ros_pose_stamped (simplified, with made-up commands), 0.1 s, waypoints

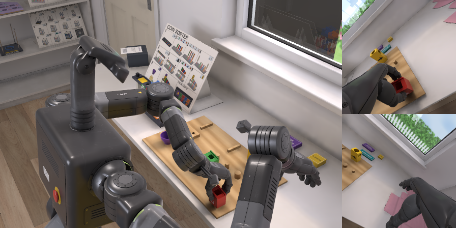R 419 -396 273, 0 0 -100, 100 0 0, 96, tips 15 -12 123, 21 106 124, 4 106 125, -13 107 122, -28 104 102. L 402 -145 53, 0 0 -100, -100 0 0, 30, tips 15 -24 124, 24 -69 125, 6 -69 125, -10 -40 64, -21 -40 57. Base. Camera -201 -881 985, 43 72 -55, 85 -53 -3
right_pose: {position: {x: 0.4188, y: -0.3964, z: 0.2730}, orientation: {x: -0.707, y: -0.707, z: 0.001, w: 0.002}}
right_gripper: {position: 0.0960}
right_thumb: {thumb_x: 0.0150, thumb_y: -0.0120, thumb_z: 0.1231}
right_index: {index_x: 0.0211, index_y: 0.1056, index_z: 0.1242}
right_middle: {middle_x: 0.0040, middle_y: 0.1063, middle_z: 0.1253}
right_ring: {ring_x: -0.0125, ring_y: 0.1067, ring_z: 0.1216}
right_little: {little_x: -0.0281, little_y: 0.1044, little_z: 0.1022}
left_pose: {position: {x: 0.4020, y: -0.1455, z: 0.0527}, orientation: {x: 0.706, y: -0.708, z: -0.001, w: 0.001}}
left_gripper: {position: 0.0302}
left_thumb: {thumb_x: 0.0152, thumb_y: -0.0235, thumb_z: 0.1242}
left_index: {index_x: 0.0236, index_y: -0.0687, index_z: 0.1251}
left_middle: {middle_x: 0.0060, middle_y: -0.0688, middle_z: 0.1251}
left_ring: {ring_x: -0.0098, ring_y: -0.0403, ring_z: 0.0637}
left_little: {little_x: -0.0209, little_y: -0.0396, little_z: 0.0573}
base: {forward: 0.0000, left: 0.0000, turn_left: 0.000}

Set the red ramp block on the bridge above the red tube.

right_pose: {position: {x: 0.4187, y: -0.3961, z: 0.2735}, orientation: {x: -0.707, y: -0.707, z: 0.000, w: 0.001}}
left_pose: {position: {x: 0.4081, y: -0.1095, z: 0.0951}, orientation: {x: 0.706, y: -0.708, z: -0.001, w: 0.000}}
left_gripper: {position: 0.0158}
left_thumb: {thumb_x: 0.0181, thumb_y: -0.0549, thumb_z: 0.1134}
left_index: {index_x: 0.0215, index_y: -0.0536, index_z: 0.1212}
left_middle: {middle_x: 0.0054, middle_y: -0.0528, middle_z: 0.1192}
left_ring: {ring_x: -0.0097, ring_y: -0.0402, ring_z: 0.0600}
left_little: {little_x: -0.0209, little_y: -0.0394, little_z: 0.0545}
base: {forward: -0.0003, left: 0.0002, turn_left: 0.000}
